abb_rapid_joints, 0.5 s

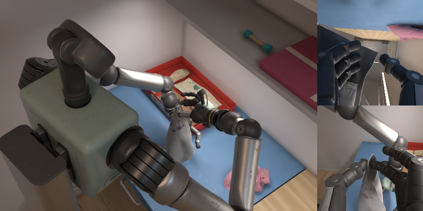R joints 25 40 -17 121 -70 15 141, 445 -34 381, 2 95 -32, 100 -1 3, 0, tips 0 -11 146, 23 30 147, 0 5 143, -23 30 147. L joints 55 14 -82 47 -57 45 -83, 498 -70 103, -32 -87 -38, 94 -34 -1, 32, tips 0 26 145, 23 -24 146, 0 -24 146, -23 -24 146. Torso joints 870. Base. Camera -284 -606 1349, 50 47 -73, 69 -73 1
T_ROB_R: MoveAbsJ [25.0,40.2,-16.9,120.6,-70.2,14.5,140.7], vmax, fine, tool0;
T_ROB_R: g_MoveTo 0.0;
T_ROB_R: Set_thumb [0.0,-11.3,145.5];
T_ROB_R: Set_index [23.0,29.6,146.9];
T_ROB_R: Set_middle [0.0,5.3,143.2];
T_ROB_R: Set_ring [-23.0,29.7,147.0];
T_ROB_L: MoveAbsJ [54.7,13.9,-82.3,46.8,-57.2,44.6,-83.1], vmax, fine, tool0;
T_ROB_L: g_MoveTo 32.1;
T_ROB_L: Set_thumb [0.0,25.8,145.0];
T_ROB_L: Set_index [23.0,-24.0,146.2];
T_ROB_L: Set_middle [0.0,-24.0,146.2];
T_ROB_L: Set_ring [-23.0,-24.2,146.2];
Set_torso [870.1];
Set_base [0.0,0.0,0.0];

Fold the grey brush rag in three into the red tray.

T_ROB_R: Set_thumb [0.0,-7.4,143.7];
T_ROB_R: Set_middle [0.0,-2.3,139.5];
T_ROB_R: Set_ring [-23.0,30.5,147.6];
T_ROB_L: g_MoveTo 12.8;
T_ROB_L: Set_thumb [0.0,15.6,145.4];
T_ROB_L: Set_index [23.0,-20.0,146.2];
T_ROB_L: Set_middle [0.0,-13.0,143.8];
T_ROB_L: Set_ring [-23.0,-19.2,146.2];
